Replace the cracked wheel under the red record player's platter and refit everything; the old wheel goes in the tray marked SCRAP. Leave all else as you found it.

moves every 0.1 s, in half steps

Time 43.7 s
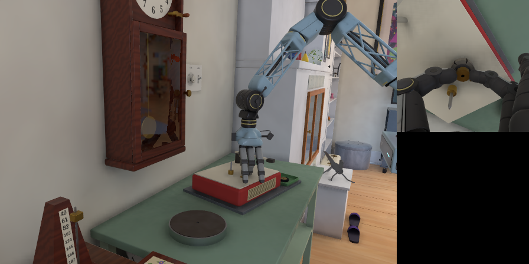C511 R550591536500600500519500402018t500478657i530603673m500519660r470602673e627441564

R501498502500402500500
R500498500498410501500
R501498502498428501500t500503499i500500499m500494497
R501498502498462501500t500501500i500501499m500499500r500501499
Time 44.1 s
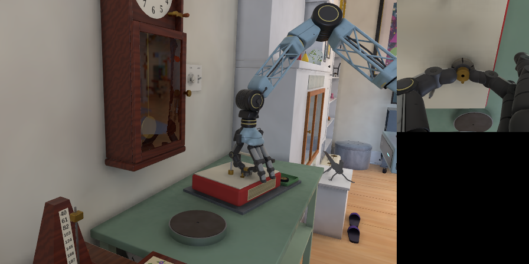C511 R550591536500600500573500432018t500478657i530598675m500520660r470598675e628446574

R500500500500488500500t500499500m500501500
hold
Rt500499499i500501500m500501499
Rt500498500
Rt500496500m500503500
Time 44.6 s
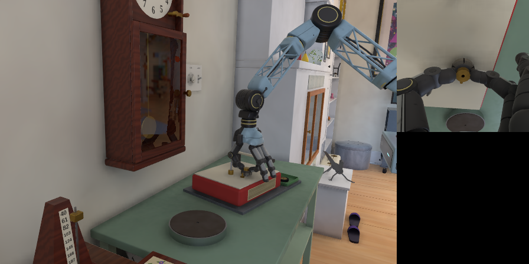C511 R550591536500600500577500436022t500476657i530600674m500522660r470599674e628447574

Rt500496500m500504500
Rt500498500i500501499m500503500r500502499
R500498500500522500500i500512492r500513493
R501498502500554500500t500500501i500516490r500519488
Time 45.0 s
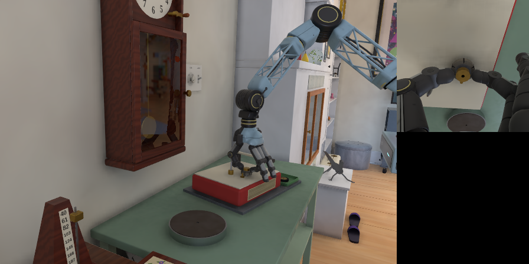C511 R550591536500600500573500432029t500473657i530603673m500525660r470603673e628446574

R500500500500580500500i500516489r500516489
R502500499502594499500i500513490r500512491
R500500500502602499500i500509492r500509493
R502500499502602499500i500507495
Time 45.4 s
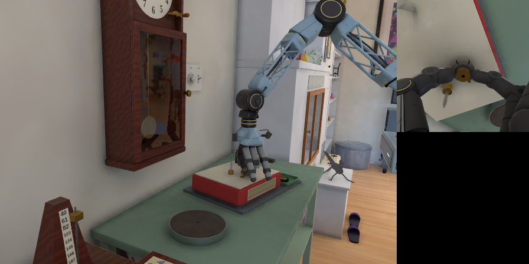C511 R550591536500600500518500402029t500473658i530621660m500525660r470622660e627441564

R501500502502602499500
R501500502502604499500r500501499
R500498500502606499500
R500500500502608499500
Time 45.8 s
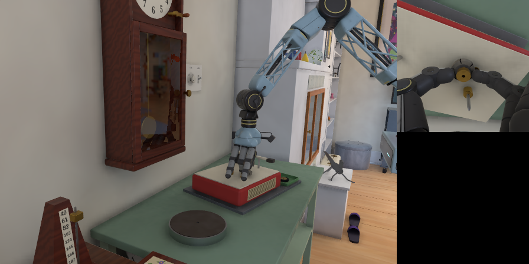C511 R550591536500600500446500416029t500473658i530625657m500525660r470623658e625437554

R500500500503604501500t500502500m500498500
R501500502503594501500t500505500m500495500
R503498501500576500500m500495500
R501500502500544500500t500504500m500495500
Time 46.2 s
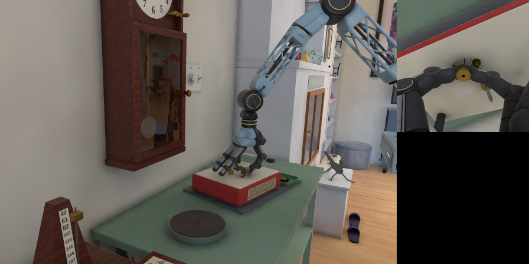C511 R550591536500600500405500468022t500477658i530624657m500522660r470623659e624435544

Rt500503500m500500499
Rt500499500m500498499
R500500500500492500500t500501498i500497503m500494497r500499500
R500500500500466500500t500503497i500493506m500490496r500495504
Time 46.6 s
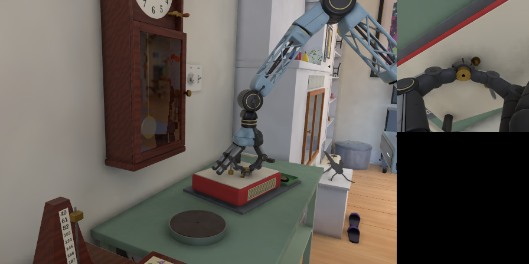C511 R550591536500600500404500473021t500477658i530624658m500521660r470622659e624435543

R502500499500436500500t500504497i500493506m500490495r500492506
R502498499498410501500t500505498i500492506m500490496r500493505
R502498499498398501500i500492506r500495503
R503498501498392501500i500492506r500499501
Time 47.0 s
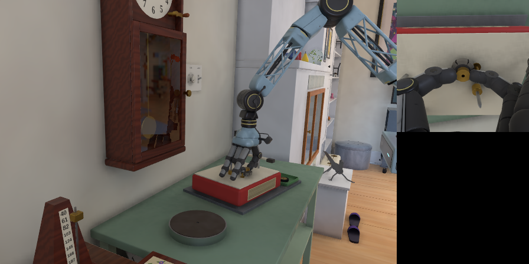C511 R550591536500600500433500425019t500478657i530615665m500520660r470607671e625437551

R502498499500392500500i500492505r500501499
R502498499500394500500i500492505
R502500499498396501500i500494504
R503498501497398499500i500493504
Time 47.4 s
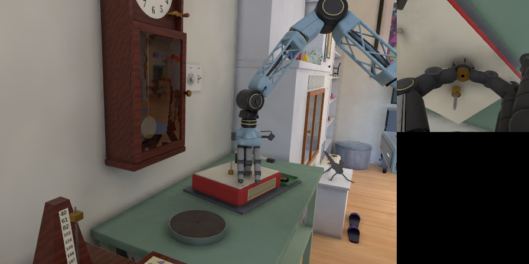C511 R550591536500600500503500400019t500478657i530606671m500520660r470603673e627440562

R503498501498398501500
R501498502498402501500i500498501r500505497
R501498502498412501500i500498501
R500498500500436500500t500502499i500499500m500495498r500502499
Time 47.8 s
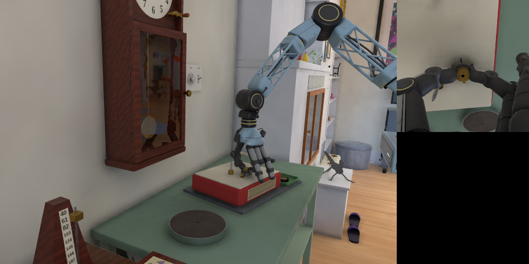C511 R550591536500600500566500425019t500478657i530601674m500520660r470605672e628446573

R502498499500468500500t500500499i500501500m500499500r500498501
R500498500500490500500t500499500i500501499m500501500
R501498502i500501500
R501498502500518500500t500499500m500501500r500498501
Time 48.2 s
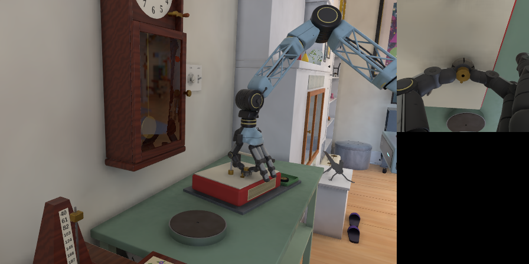C511 R550591536501600500576500435022t500477658i530601674m500521661r470603673e628447575

R503500501500548500500i500502499m500501499r500499501
R500500500500574500500t500496500i500504498m500504499r500504498
R500500500500592500500m500504499r500503498
R500498500502600499500m500503500r500503498
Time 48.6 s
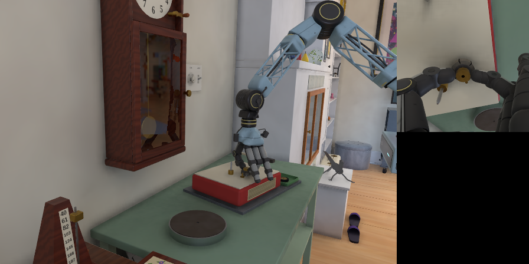C511 R550591536500600499538499408027t500474658i530606672m500524660r470605672e628443569

R502500499502602499500t500499500i500507495m500501500r500508495
R500500500502602499500i500511492r500516489
R500500500502604499500r500513491
R500498500502606499500i500510492
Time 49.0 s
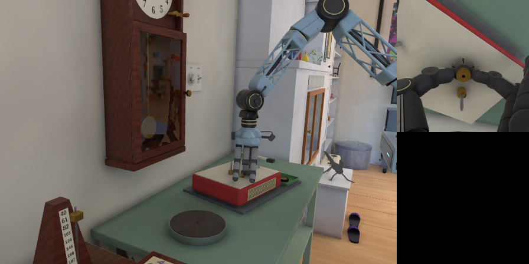C511 R550591536500600500466500406029t500473657i530615665m500525660r470614666e626439558

R502500499502606499500i500509492r500510492
R501500502503604501500t500501500i500508493m500499500r500509492
R500500500503596501500t500505500m500495500
R502500499500582500500e493488452
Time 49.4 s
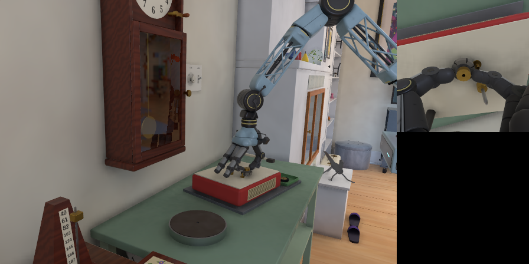C511 R550591536500600500411500454027t500474657i530624658m500524660r470621660e625435546

R500500500500550500500m500495500
R501498502500520500500t500499501m500501500
Rt500500499i500499501m500496498r500503497
Rt500502498i500493506m500493496r500499501
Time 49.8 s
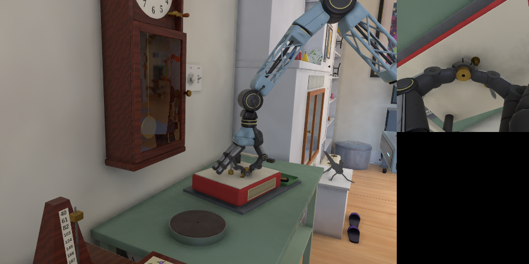C511 R550591536500600500403500476023t500476658i530624657m500523660r470621660e624434542

R500500500500494500500r500495504
R502500499500470500500t500501499i500492506m500494498r500492506
R502498499500440500500t500502499i500492506m500494498r500492506
R503498501500414500500t500501499i500492506m500495498r500492506
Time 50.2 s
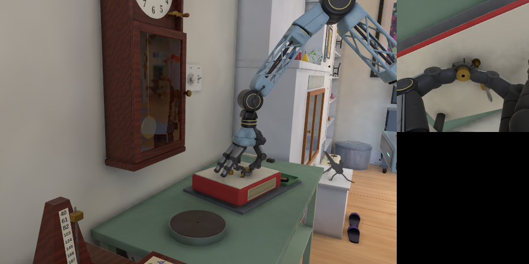C511 R550591536500600500410500456021t500477657i530615664m500521660r470614666e625435545

R502500499498400501500t500502499i500492505m500494497r500492505
R502500499498392501500t500503499i500492505m500492497r500494504
R503500501498392501500i500492505m500491496r500497502
R502498499500392500500i500492505r500496502
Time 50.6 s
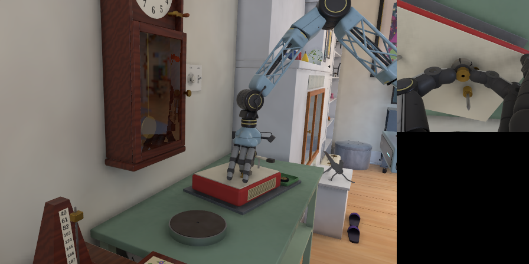C511 R550591536500600500463500407021t500477657i530606671m500521660r470607671e626438556

R501498502500394500500t500505498i500492505m500490496r500497501
R501498502498396501500i500494503r500498501
R501498502498396501500r500496502
R503500501498400501500r500495503
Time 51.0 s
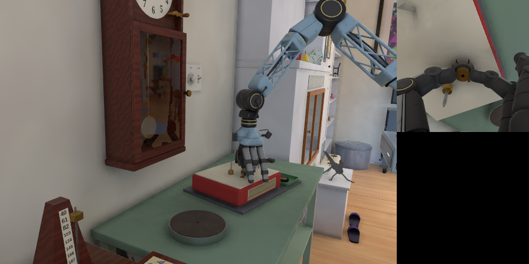C511 R550591536500600500536500407020t500477657i530598675m500520660r470603673e627442567

R500500500498410501500i500498500r500496502
R500500500498428501500t500503499i500499500m500494497r500499500
R500500500500460500500t500501500i500501500m500499500r500503499
Rt500499500m500501500r500503498
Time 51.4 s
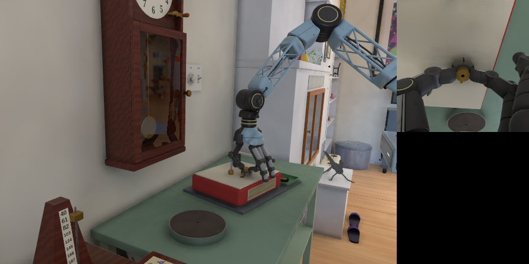C511 R550591536500600500577500436021t500477657i530597675m500521660r470600674e628446574

Rr500502499
R503500501500512500500t500499500m500501500
R503500501500542500500t500499500m500501500
R500500500500570500500t500497500m500503500
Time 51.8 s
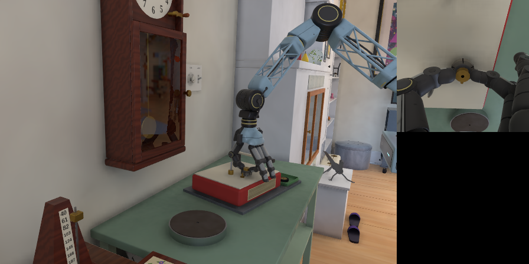C511 R550591536500600500569500427024t500476657i530598675m500522661r470602673e628445573

R500500500500590500500t500497500
R500500500500598500500t500498500i500509495r500507495
R502500499502602499500i500515491r500514491
R500500500502602499500i500516490r500515489
